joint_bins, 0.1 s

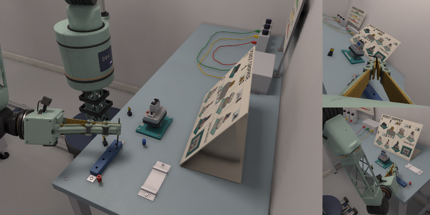R joints 71 64 99 77 86 -8, 574 -580 106, 86 49 -13, 50 -76 42, 3. Torso joints 159. Camera 929 -1038 629, -31 73 -61, 91 41 2

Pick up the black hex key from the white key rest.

130 130 136 138 131 144 0 128
